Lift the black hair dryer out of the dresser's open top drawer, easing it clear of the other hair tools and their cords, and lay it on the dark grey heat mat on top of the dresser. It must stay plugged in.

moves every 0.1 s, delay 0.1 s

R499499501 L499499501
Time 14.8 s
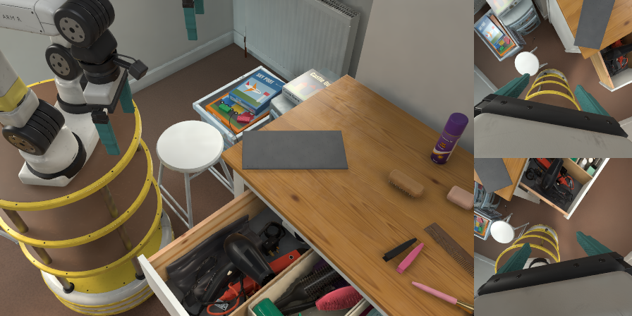C550 R435670410500600500490500400110e354615441 L469669505500600500490500400110e389617539

R499499500 L500502497500501499500
L501508490500503498500
R497500499 L503514481500505497500
R497500498 L505521473499507495497
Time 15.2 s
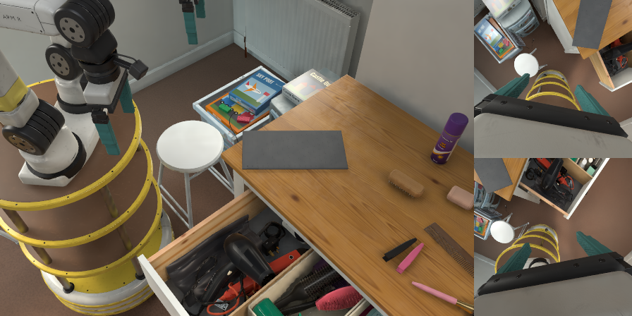C550 R435670409500600500490500400110e354615441 L470672501503600500486500401110e390617538

R497499497 L507526467499509494500
R496499496 L508529463500510493500
R496500495 L508530461499510492500
R495500494 L508530460499510492497
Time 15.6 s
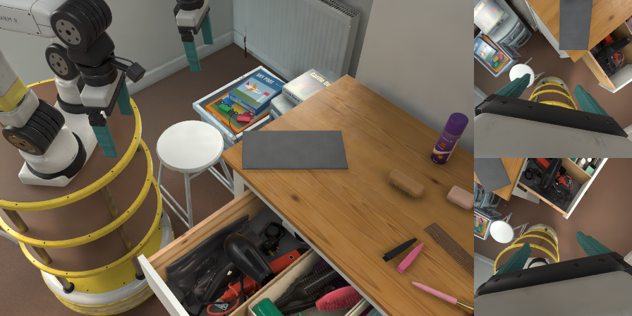C550 R434670408500600500490500400110e354615441 L474684487511599499474502404107e391617535

R495499494 L508530461499510492500
R495499493 L508530460499511492500
R494499493 L508529460499511492500
R493499492 L509530461499510492496
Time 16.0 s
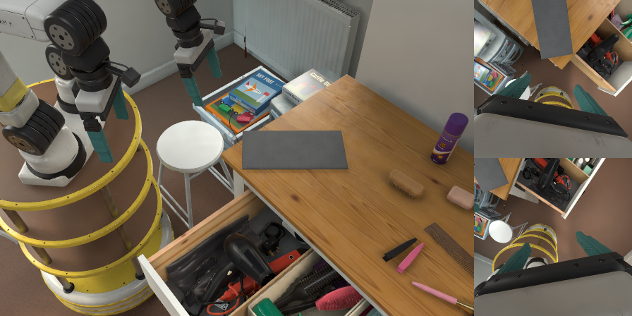C550 R432670404500600500490500400110e353615441 L478699466523597495457505410104e397619527

R493499492 L509530461499510493500
R494499491 L508530460499511493500
R494499491 L508530460498511492500
R493499491 L508529460498510492497
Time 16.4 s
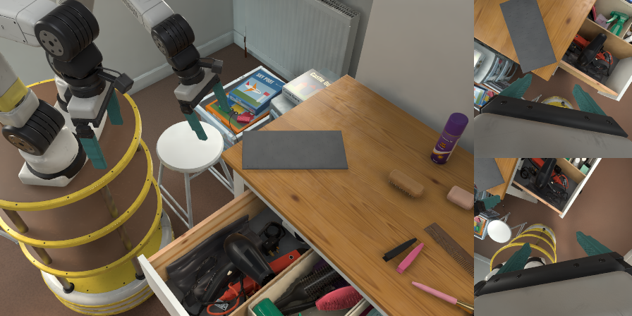C550 R430670399500600500490500400110e353615441 L482713448532594489444509418100e403623518

R493499492 L509529461499510492500
R493500492 L509530461499510492500
R493500491 L508530460499510493500
R494499492 L508529460499510493497
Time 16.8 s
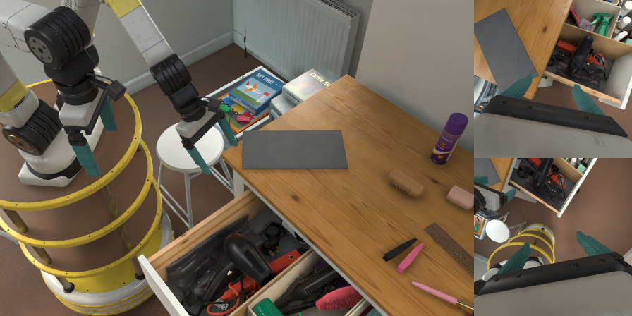C550 R427670395500600500490500400110e353615441 L486726430539590483433515427097e410629505

R494499493 L509529461499509493500
R494499493 L509529461499508493500
R494499493 L509529461499508494500
R495499494 L509529461499509494497
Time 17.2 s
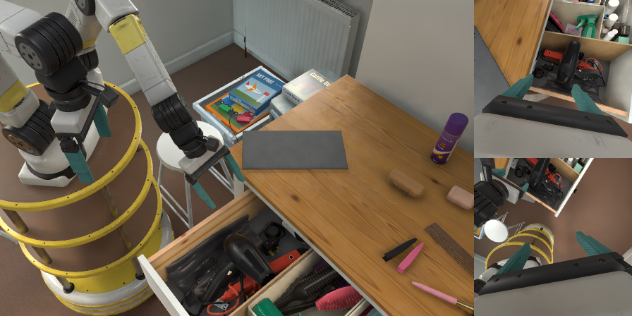C550 R425670391500600500490500400110e353615441 L489740412544587477426521437094e415638491

R496499496 L509531462499509493500
R496499496 L509533464499508493500
R496499496 L509534471499507494500
R497499498 L509534479498506496500
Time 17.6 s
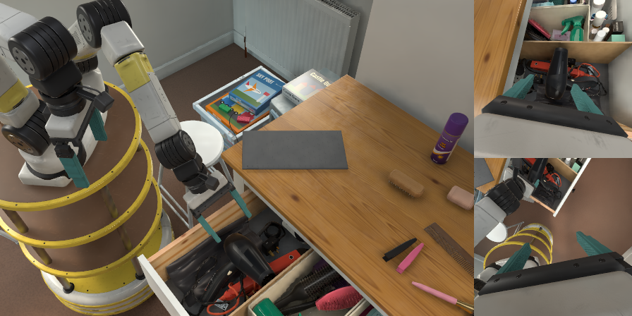C550 R424670389500600500490500400110e353615440 L493755396548583471420527446091e418651477

R497499499 L508528487499504497500
L506520493499502497500
L503511497499501498500
hold
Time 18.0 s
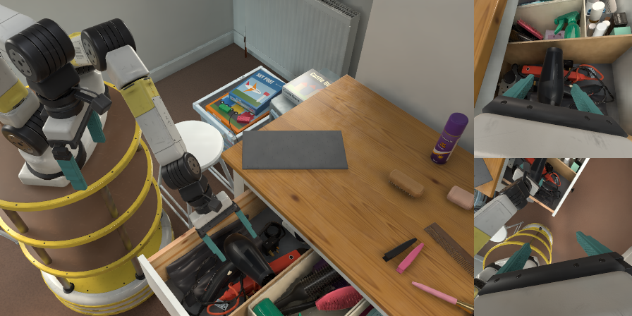C550 R423670388500600500490500400110e353615440 L496765391550581468419529449091e419659471

hold
hold
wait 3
R498499502 L498498502
hold
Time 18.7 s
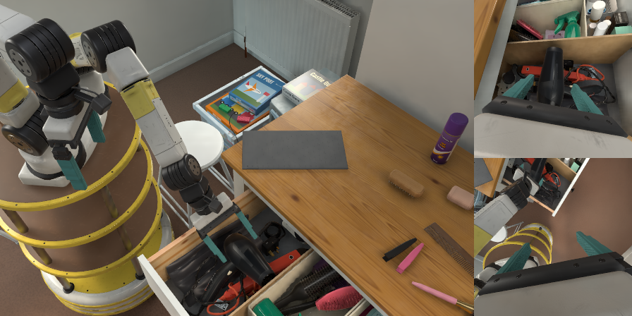C550 R423670388500600500490500400110e353615440 L496765391550580468419529449091e418658471

R498498502
hold
hold
L504505498
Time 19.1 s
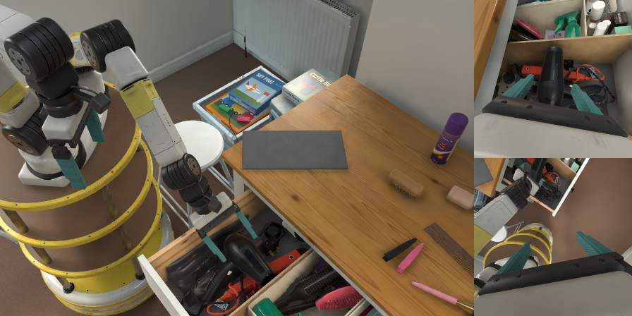C550 R423669388500600500490500400110e353615441 L495765392550580467419529449091e418658471

L508512496
L511517494501501500500
L513518494
L512518494500500500500
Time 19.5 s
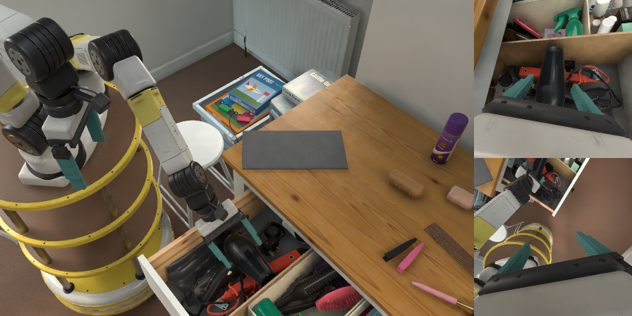C550 R423669388500600500490500400110e353615441 L500771389549581468419530450091e422664469

L510517494
L509514495
L507511496
L503505498
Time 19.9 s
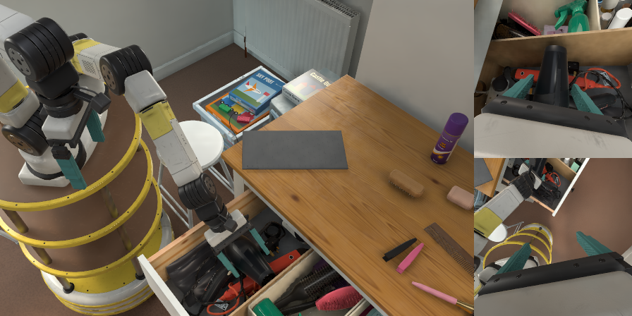C550 R423669388500600500490500400110e353615441 L505779386549581468419530450091e427675467

L500501500
hold
L499499501500500500460
L499499501500500500460
L499499501500500500460
